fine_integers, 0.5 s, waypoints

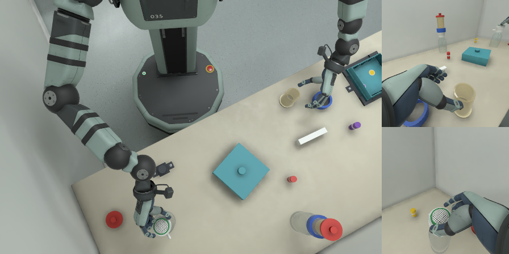R 692 -74 958, 49 50 -71, 71 -70 -1, 36, tips 13 6 105, 13 73 105, 6 37 55, -8 36 49. L 302 444 872, 13 -69 -71, -98 -18 -1, 66, tips 13 0 104, 18 -79 105, 3 -79 105, -10 -79 102. Base. Camera 608 16 1906, -21 2 -98, 8 100 1
69150,-7379,95835,-24565,-10162,-9959,3635,1257,596,10467,1260,7262,10544,575,3720,5518,-844,3559,4915,30160,44370,87190,19412,-16199,8081,6618,1291,11,10436,1761,-7863,10509,348,-7873,10523,-1040,-7928,10212,0,0,0

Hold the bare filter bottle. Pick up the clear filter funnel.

66762,-9887,97048,-24148,-9990,-10552,3745,1265,491,10463,1265,7331,10541,513,3659,6165,-844,3340,5498,30162,44376,87187,19412,-16198,8079,6632,1292,31,10434,1756,-7868,10506,348,-7892,10524,-1044,-7910,10214,-3,-12,1
